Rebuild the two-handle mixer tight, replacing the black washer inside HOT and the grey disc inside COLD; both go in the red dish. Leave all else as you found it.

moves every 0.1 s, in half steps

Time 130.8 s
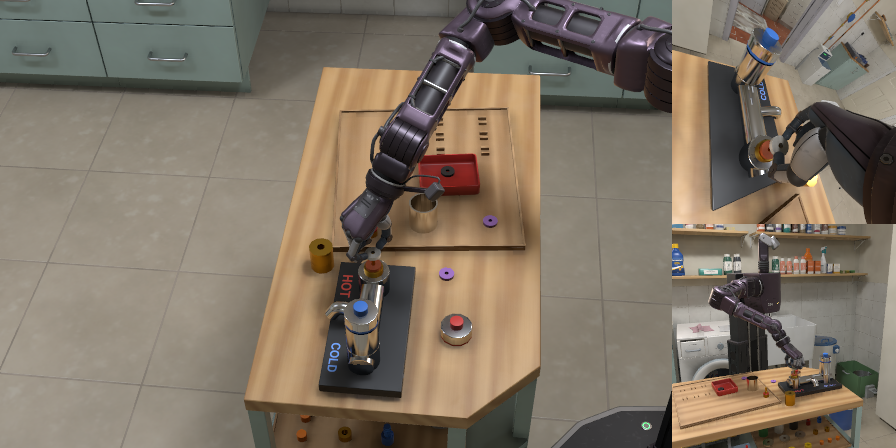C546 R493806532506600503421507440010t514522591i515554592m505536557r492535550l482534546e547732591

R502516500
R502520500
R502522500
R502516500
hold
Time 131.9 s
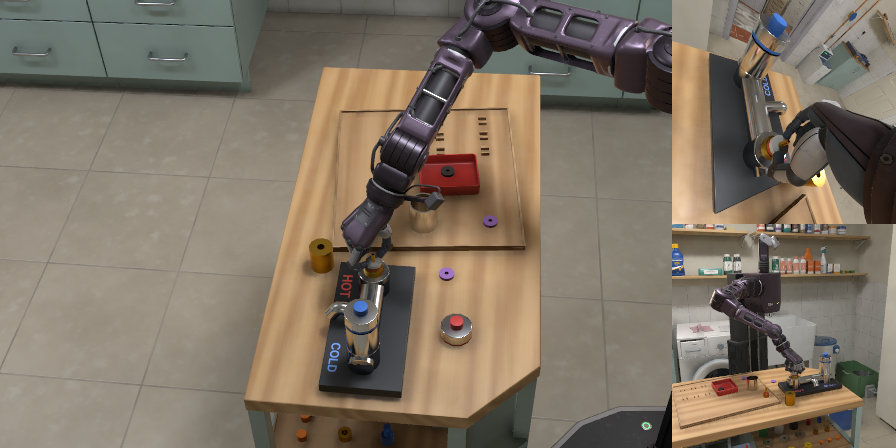C546 R493811532506600503421507440010t515522591i515554592m505536557r492535550l482534546e547734589

R502500498t499496500i500503500
Rt499494501i500505500
Rt499492500i499511499m500500503r500500502l500500501
Rt499495499i498508499m500500504r500499504
Rm500500504
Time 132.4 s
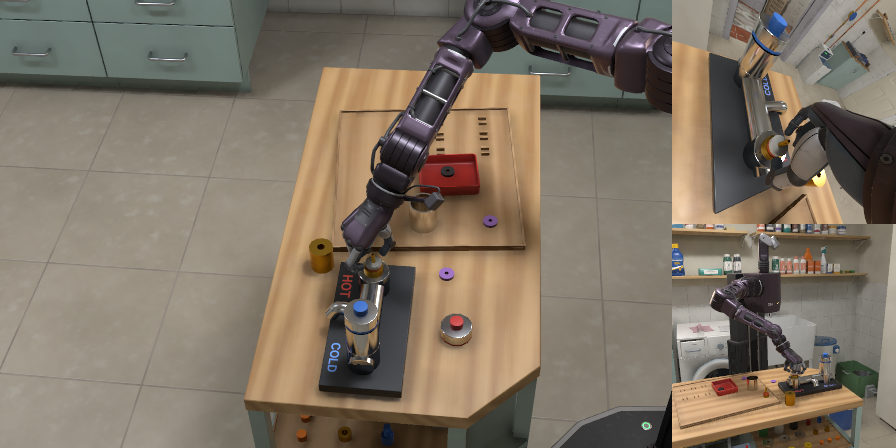C546 R493811532506600503421507440021t514515592i515562592m505536558r492534551l482534546e547734589

Rm500500503l500500501
Rr500500502l500500501
R502494500l500500501
R502476500l500499503
R504458499
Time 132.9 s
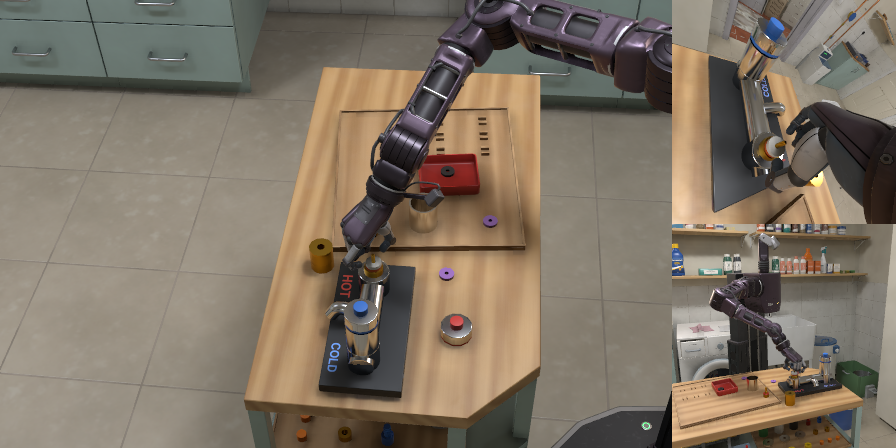C546 R493809532506600503421507440024t513514590i513565591m505536562r492534555l482534549e547734590

R516448502500498500500
R533450508498496502500
R554468515497494504500
R571490521497494504500
R584514524499492504500
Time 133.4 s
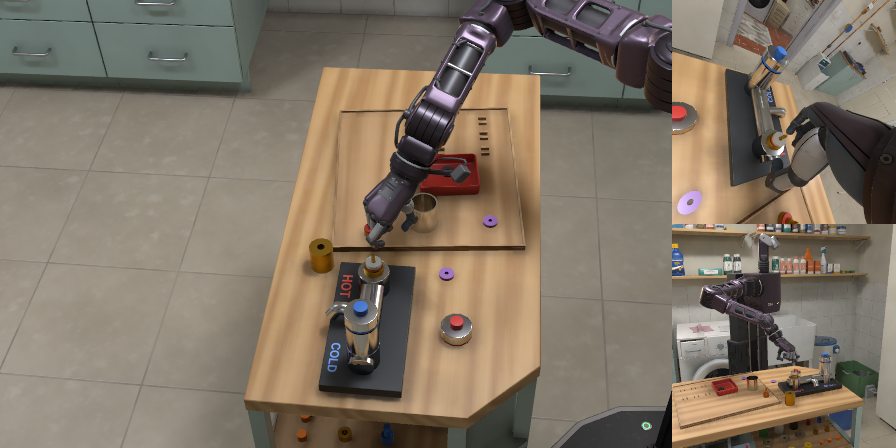C546 R504801536503600502423503436024t513514590i513565591m505536562r492534555l482533550e556731599

R588532523498492502500
R577556520496494502500
R563576516496496502500
R550586514498496502500
R544586511
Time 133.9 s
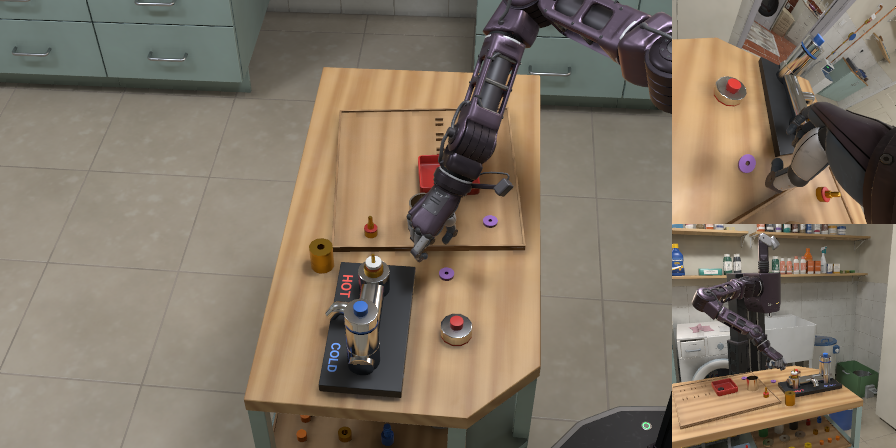C546 R520817540500600500426500433024t513514590i513565591m505536562r492534555l482533550e564734604

R533568508
R523546503
R510522501
R504508499
hold
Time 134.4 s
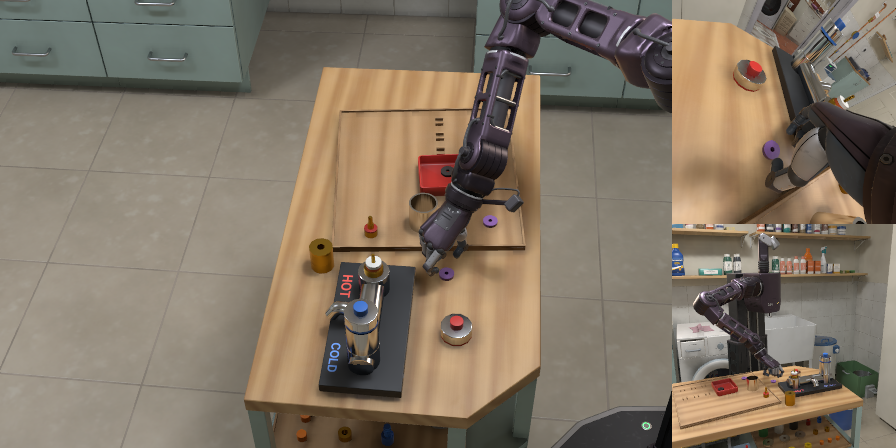C546 R524826541500600500426500433024t513514590i513565591m505536562r492534555l482533550e563739603

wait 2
R500514498
R499528496
R499532496
R500526498e489510489
R502516498
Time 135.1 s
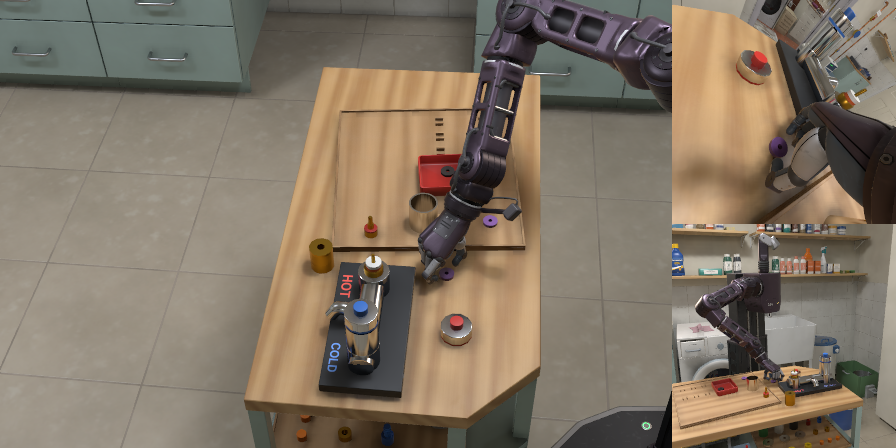C546 R524831541500600500426500433024t513514590i513565591m505536562r492534555l482533550e561742601

hold
hold
hold
Rt500504500i500495500
R500500500
hold
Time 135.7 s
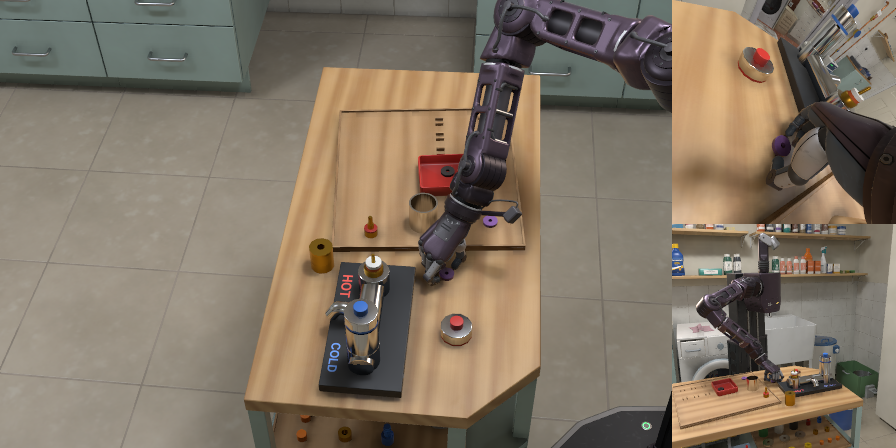C546 R524832541500600500426500433019t513517590i514561591m505536562r492534555l482533550e561742601

Rt500502500i500495500
Rt500502500
Rt500498500i501495500
Rt500496500i501495500
hold
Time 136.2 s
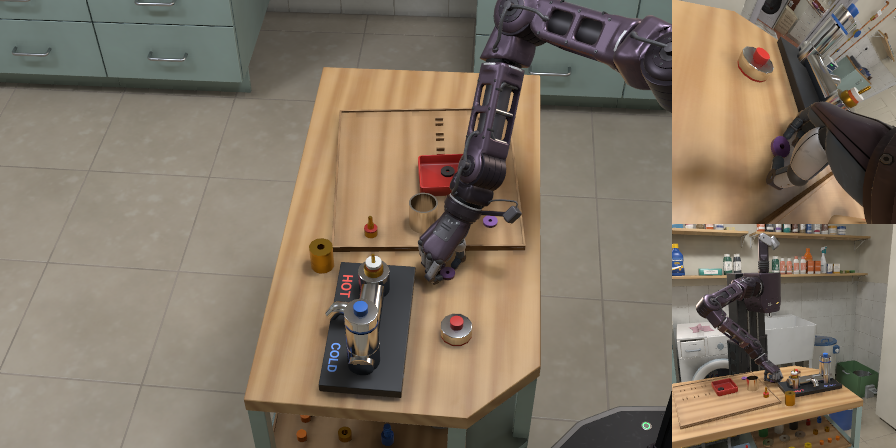C546 R524832541500600500426500433017t513516590i515554591m505536562r492534555l482533550e561742601

Ri500496500
Ri500496500
Ri500496500
Ri500496500
hold
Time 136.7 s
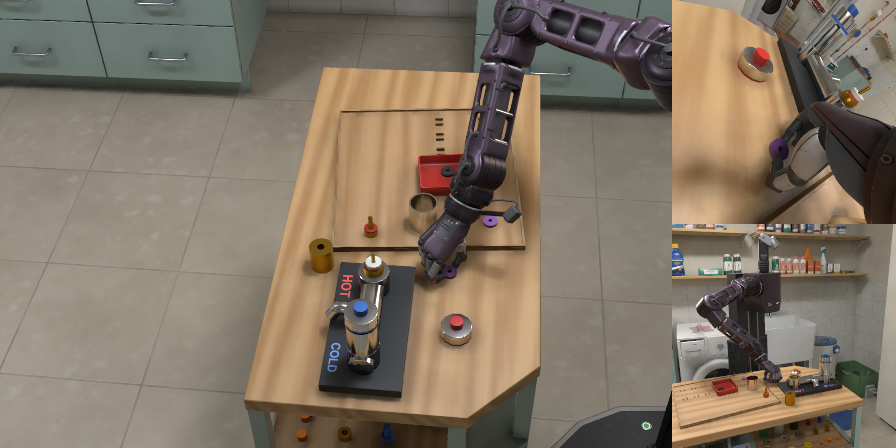C546 R524832541500600500426500433016t513514590i515550592m505536562r492534555l482533550e561742601

Rt500503500i500499499
Rt500504499i500498498m500500498r500500498l501500498
Rt500505499i500497498m500500497
R502496498t500503499i500497499r500500497
R502488498t500501500m500500497l500500498
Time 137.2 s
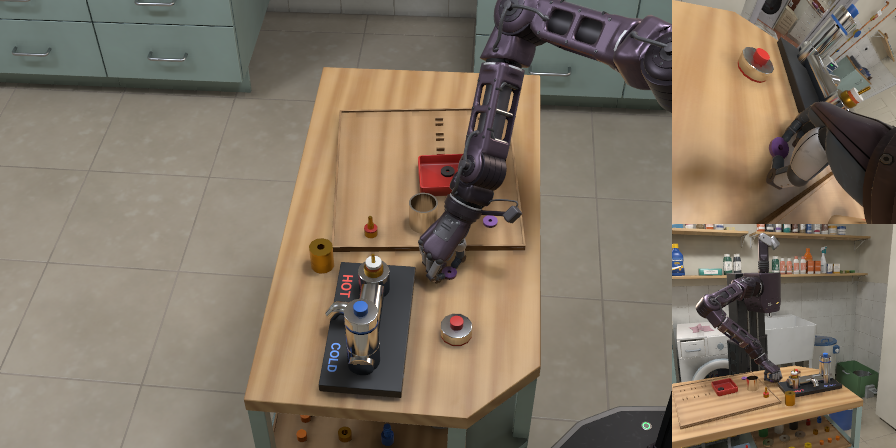C546 R524832541500600500426500433013t513517590i515550592m505536559r492534553l482533548e561742601

R502480500r500500498l500500498
R500476500
R496464499t500502500i500498500r499501499
R491446495t500503500i500498500m500501499r499501499l500501499
R487444494t501505500i500497501m500500505r500500504l500500504
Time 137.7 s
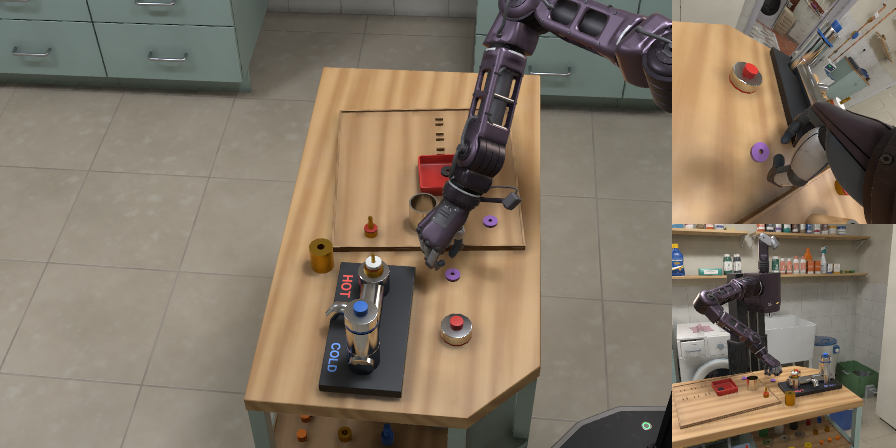C546 R523823541500600500426500433009t514519590i516546591m506537557r491534551l482534546e563737603

R491466493t501505500i500496501
Rt501505500
Rt500505500i500497500
Rt500505500
Ri500503500
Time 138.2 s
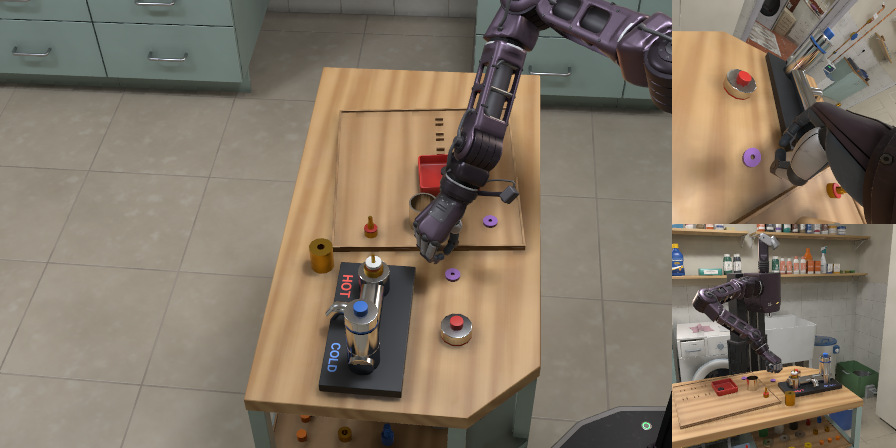C546 R522820541500600500426500433000t514527591i516542592m506536562r492534555l482533550e563736604

R510508499500490500500t499490500i497520500
R520520497500474500500t499486501i497522500
R526528497500466500500
R524528497500466500500t499494499
R516520498500476500500t500498499
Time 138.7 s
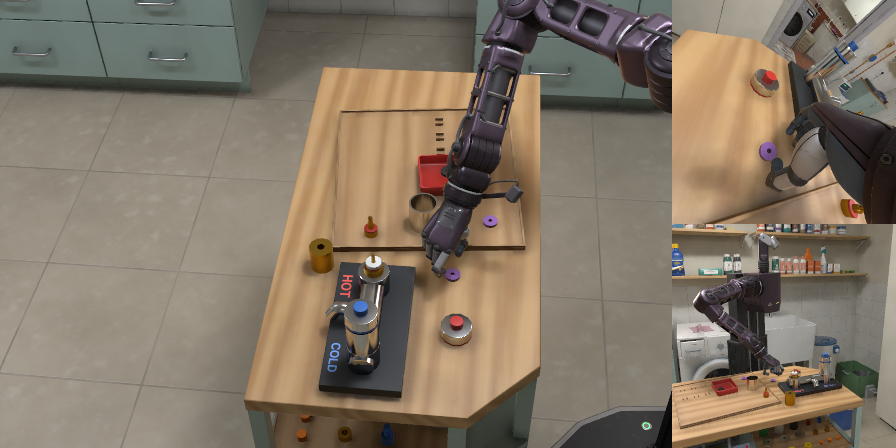C546 R526825540500600500442500418023t513514591i513564592m506536562r492534555l482533550e562736603

hold
R504502498
hold
hold
R502514498500506500500
R502528498500510500500
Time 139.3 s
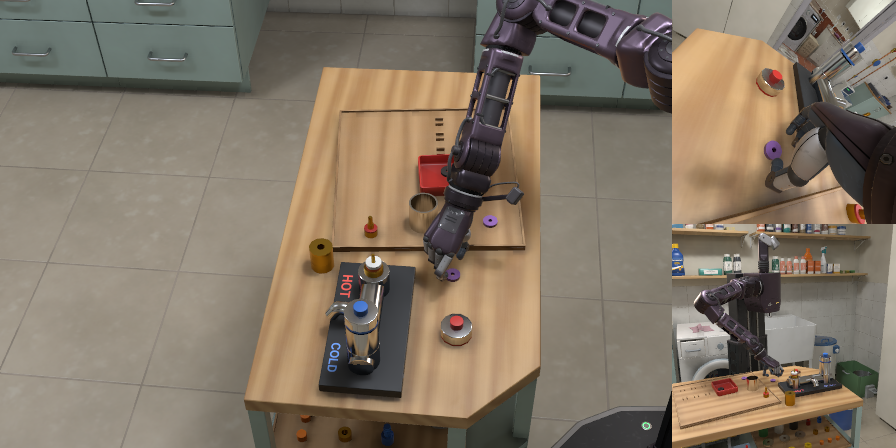C546 R527828540500600500443500418024t513514590i513565592m506536562r492534555l482533550e562737602

R502532498
R502526498
R502516498
hold
hold
Rt500505500i500495500
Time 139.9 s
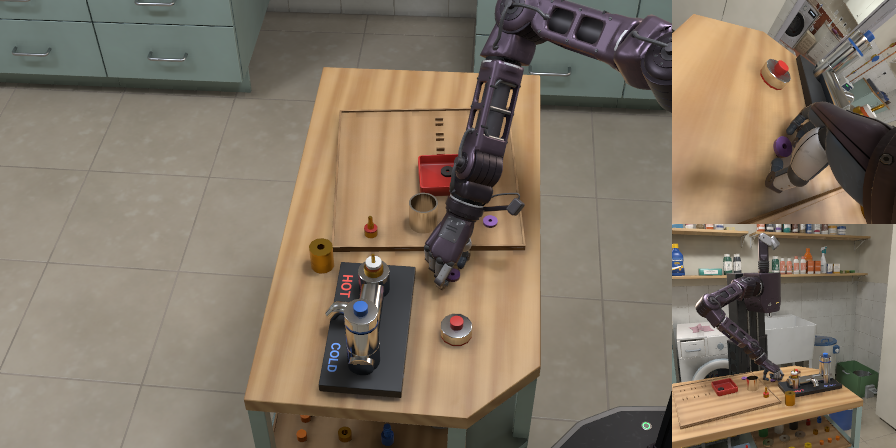C546 R527832540500600499441500419024t513514590i513565591m506536562r492534555l482533550e561741601

R500500500
R498500500
Ri501495500
Ri500495500
Rt501502500i501495500
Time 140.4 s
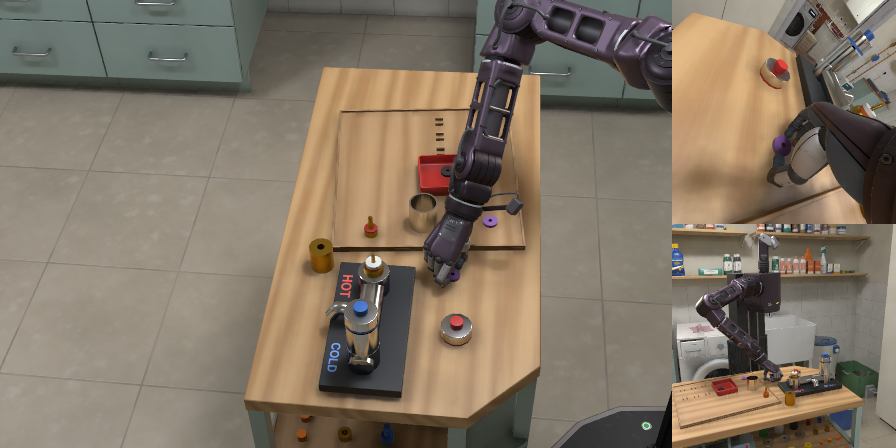C546 R527832540500600500441500419016t513519591i514558591m506536562r492534555l482533550e561741601

Rt501503500i501495500
Rt501504500i501495500
Rt500499500i500499500
Rt500502499i500498499m500500499r500500499l500500499
R502498500t500504498i500496498m500500497r500500497l500500498
R502492500t500505498
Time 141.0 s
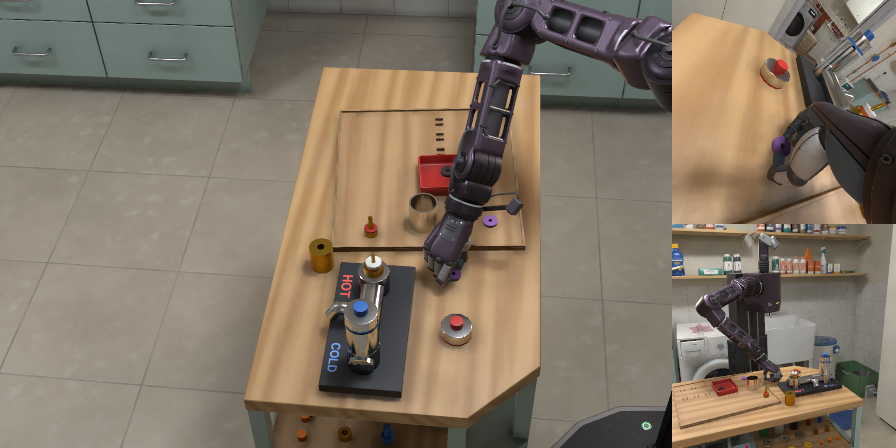C546 R527832540500600500441500419011t514521590i515554591m506536561r492534554l482533549e561741601

R502484498t500505498i501494498m500500497l501500498
R500478498m500500497r500500498l501500498
R498472498r500500498
R491456495m500500497r500500498l500500498
R481438492
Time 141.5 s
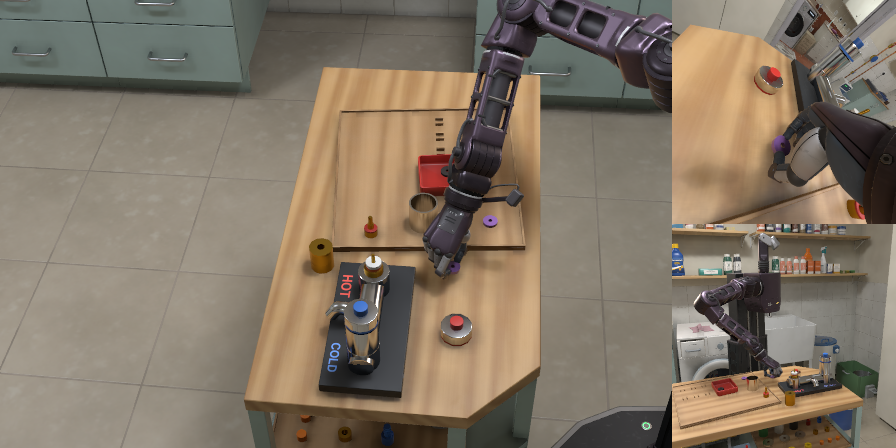C546 R526826540500600500441500419010t514522591i514555592m506536557r492534551l483533547e562737603

R466420488502502500500m500500497r500500498l500500498
R452412484
R441414479500510500500
R430422477500520500500m500501499r499501498l500501498
R420448474500526500500
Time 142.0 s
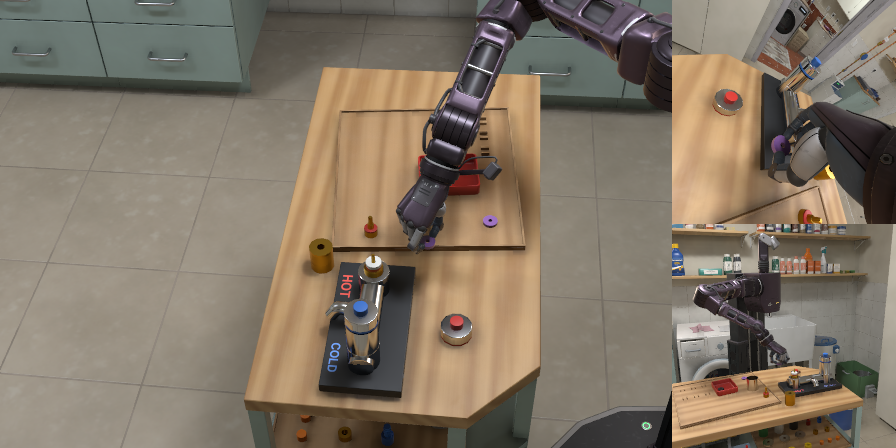C546 R515808537500600500437500422010t514522591i514555592m506536554r492533549l482533545e561730603

R410470473500526500500
R416488474500524500500
R429496479500520500500
R452506484500516502500m500501499r500501499l500501499
R472512489500510502500
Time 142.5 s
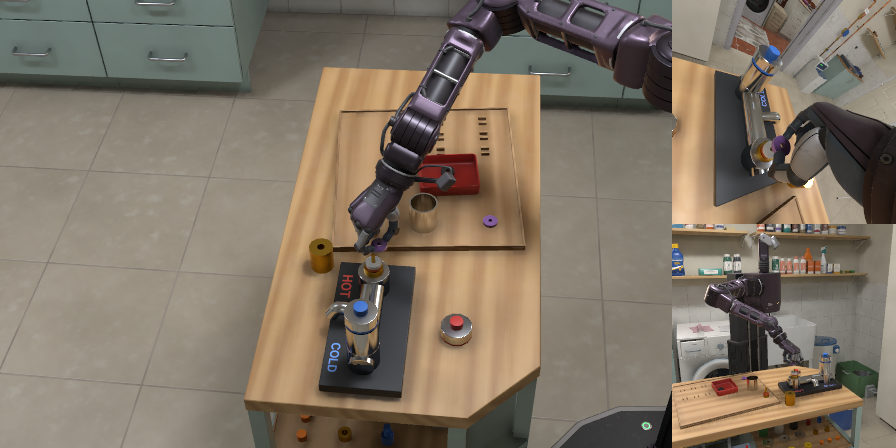C546 R495802532501600500422501437011t514522591i514555592m506538553r491534547l482535543e550730594

R489510495500506502500
R498502498
hold
hold
hold
R502502500
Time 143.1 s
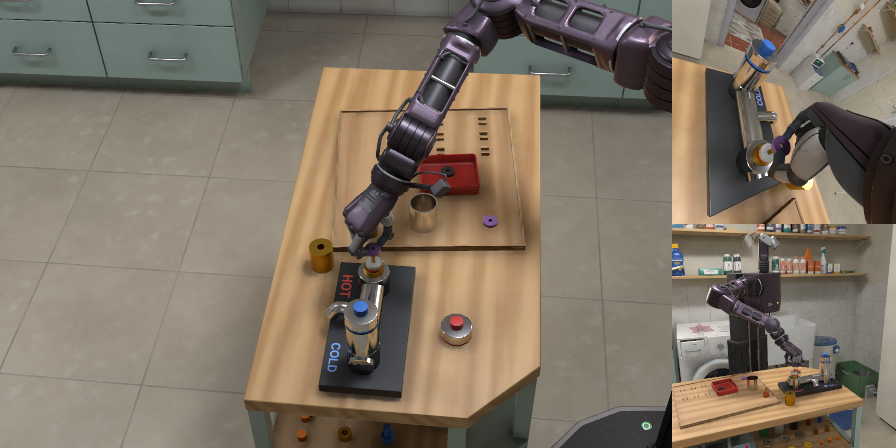C546 R493804531500600500421500439011t514522591i514555592m506538552r492535547l482535542e549730592

R502504500
R504508501
R504508499
R502508500
R502508498
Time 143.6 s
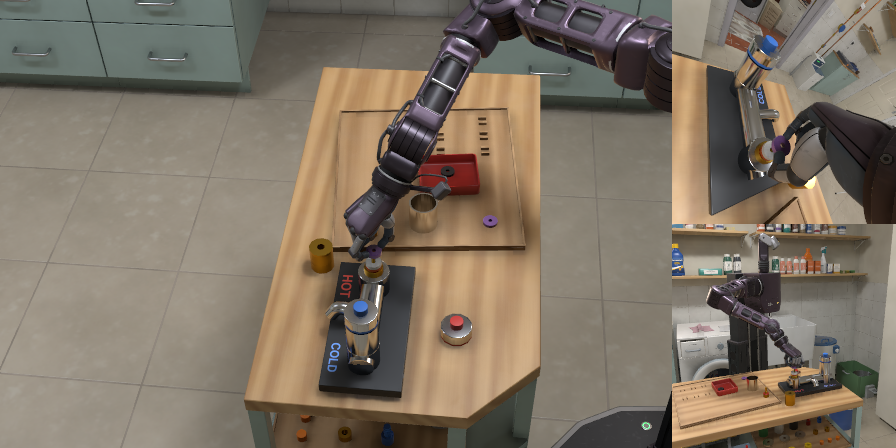C546 R493805532500600500421500439011t514522591i514555592m506538552r492535547l482535542e549731592

R502512498
R502514498
R502518500
R502518500
Rt499503499i501493497r500501500
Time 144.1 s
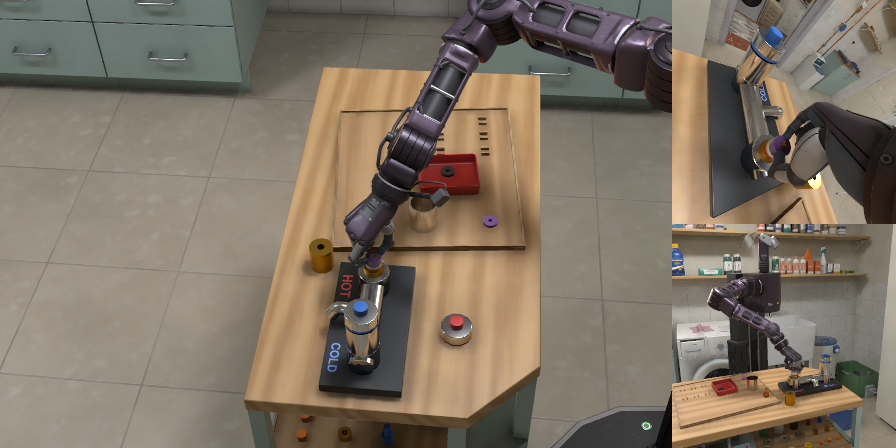C546 R493809532500600500421500439011t514523590i514555592m506538552r492535547l482535542e548733591

R504504499
hold
hold
hold
Rt500502499i501496498
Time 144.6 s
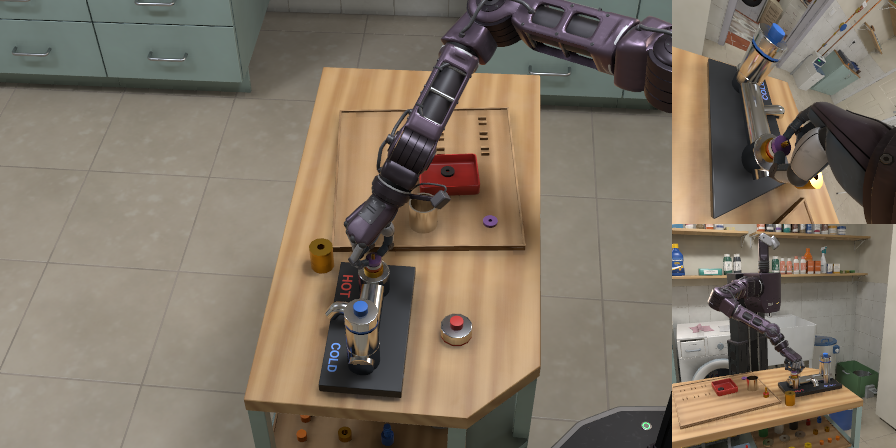C546 R493810532500600500421500439011t514523591i514555592m506538552r492536547l482535542e548733591

Rt501500500i500499500
Rt500498500i500502500
Rt499495501i499504500
Rt498490500i499510499m500499502r500500501l500499501
Rt499493500i499510499m500499506r500498505l500498504
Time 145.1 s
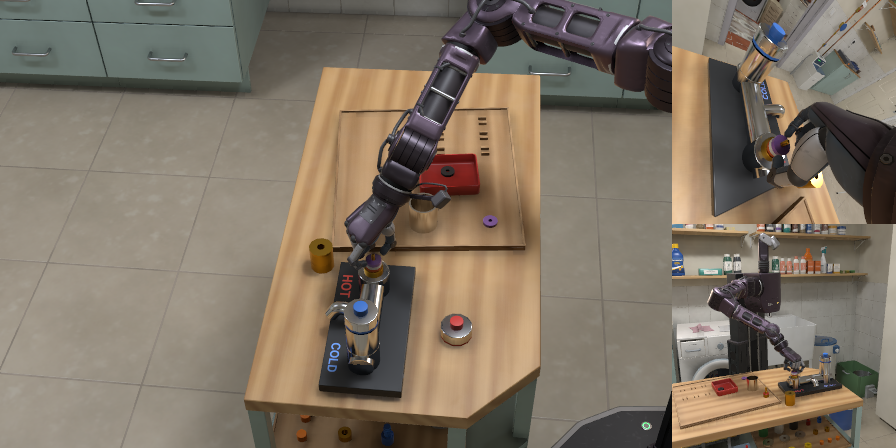C546 R493810532500600500421500439021t513516591i514562592m506538553r492536547l482535543e548733591

Ri500506499m500498506r500499504l500499503
Ri500501500m500499506r500498504l501499505
R500488498m500500505r500499504
R500472498r500499504l501499503
R502458498r500501503l500499502
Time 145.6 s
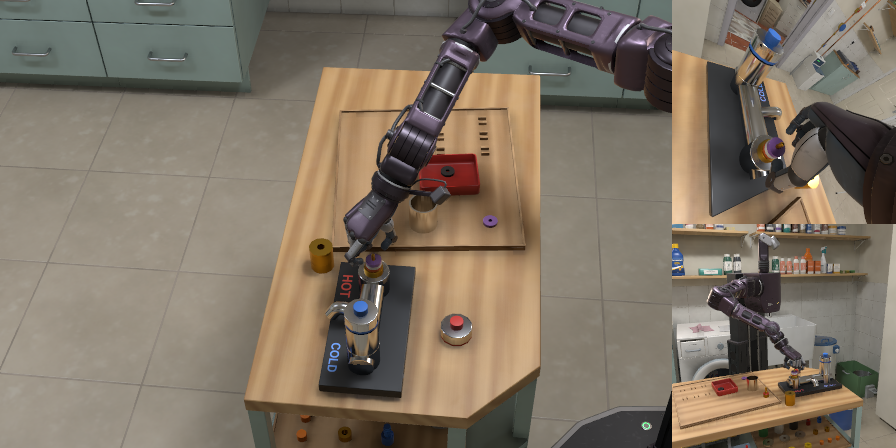C546 R493807532500600500421500439024t513514591i513565592m506537562r492533554l482533549e549732592

R504452498r500500502l500500501
R504460498r500500501l500500501
hold
hold
hold
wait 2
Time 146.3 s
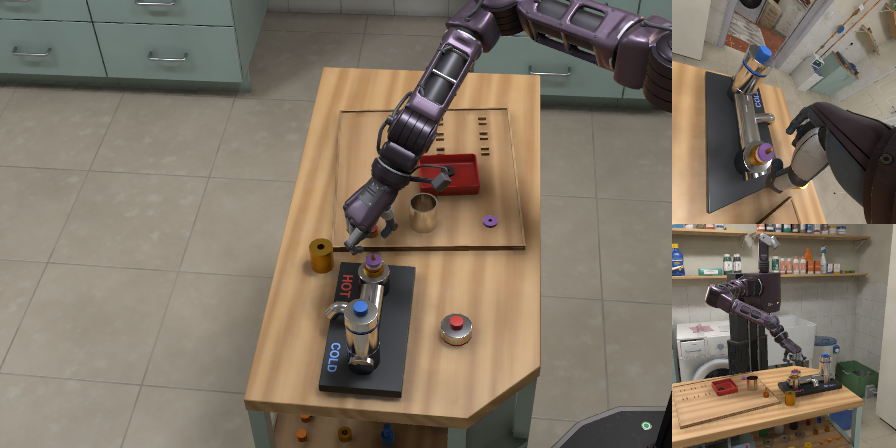C546 R493801532500600500421500439024t513514591i513565592m506537562r492534555l482533550e550730594

Ri500501502m500500501
Rt501497506i500506508m499500510
Rt501488512i502515512m498510528
Rt501480512i504519510m499536540
Rt501480507i506516505m500549533
Rt499487501m501543516
